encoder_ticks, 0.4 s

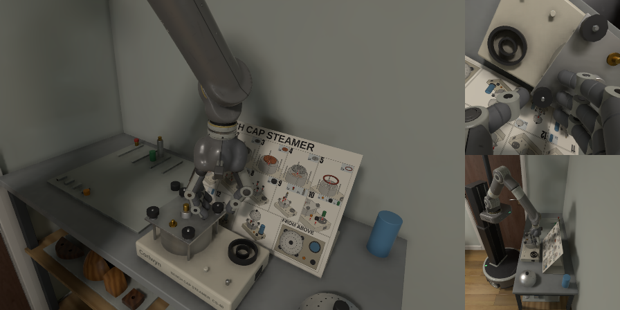R joints 18 35 14 110 -24 42 -150, 567 -59 941, 0 0 -100, -81 59 0, 35, tips 0 -30 176, 30 28 178, 0 28 178, -30 28 178. Torso joints 833. Base. Camera 282 -511 1342, 51 73 -45, 84 -54 7
2251,2448,2203,3304,1771,2523,338,35,0,-30,176,30,28,178,0,28,178,-30,28,178,833,0,0,2048

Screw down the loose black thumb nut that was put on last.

2250,2448,2204,3305,1770,2522,336,33,0,-28,176,30,26,178,0,26,178,-30,25,178,833,0,0,2048
